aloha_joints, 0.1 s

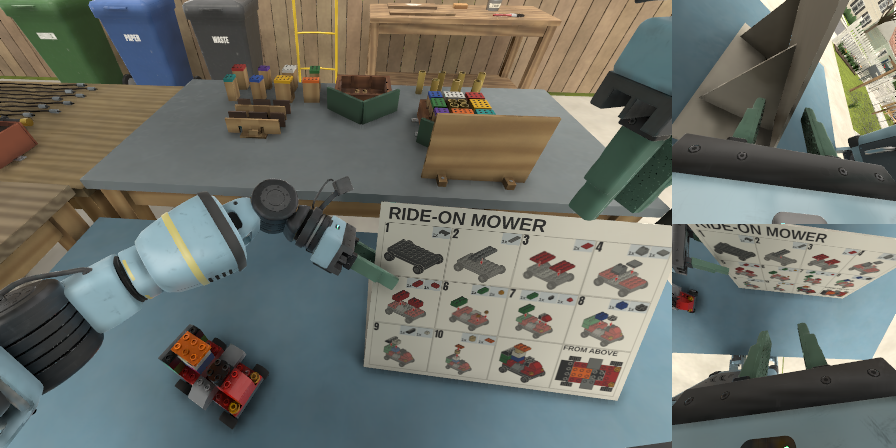R joints 148 58 -80 122 124 -110 -113, 353 -256 1140, 0 0 -100, 8 -100 0, 35. L joints 93 13 -75 76 126 -61 -41, 461 -125 905, -42 -82 -39, -84 20 50, 47. Torso joints 392. Base. Head -7 46. Camera 200 -10 1297, 69 -8 -72, -12 -99 0
[1.616, 0.224, -1.310, 1.329, 2.203, -1.070, -0.720, 0.43, 2.575, 1.005, -1.389, 2.127, 2.159, -1.920, -1.968, 0.32, 0.392, 0.000, 0.000, 0.000, -0.120, 0.799]

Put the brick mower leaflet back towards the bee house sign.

[1.617, 0.224, -1.310, 1.331, 2.202, -1.070, -0.720, 0.47, 2.575, 1.005, -1.389, 2.127, 2.160, -1.920, -1.968, 0.32, 0.392, 0.000, 0.000, 0.000, -0.118, 0.798]
